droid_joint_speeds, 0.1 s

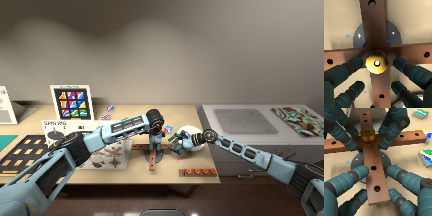R joints 39 50 -69 97 -73 38 -157, 449 -57 112, 12 81 -57, 99 -14 0, 22, tips 19 -19 131, 19 19 131, -19 20 131, -19 -20 131. L joints 58 20 -76 91 -120 93 62, 445 32 123, 0 1 -100, 100 -8 0, 38, tips 19 27 131, 19 -27 131, -19 -27 131, -19 27 131. Torso joints 792. Base. Head 0 43. Camera 137 -1 697, 73 0 -68, 0 -100 0

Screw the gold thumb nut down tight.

[0.00, 0.00, 0.00, 0.00, 0.00, 0.00, 0.00, 0.80, 0.000, 0.000, 0.000, 0.000, 0.000, 0.000, 0.000, 0.000, 0.000, 0.000, 0.000, 0.000, -0.17, -0.08, 0.30, -0.17, -0.17, 0.14, 1.81, 0.66, 0.000, 0.000, 0.000, 0.000, 0.000, 0.000, 0.000, 0.000, 0.000, 0.000, 0.000, 0.000, 0.000, 0.000, 0.000, 0.00, 0.00, 0.00]
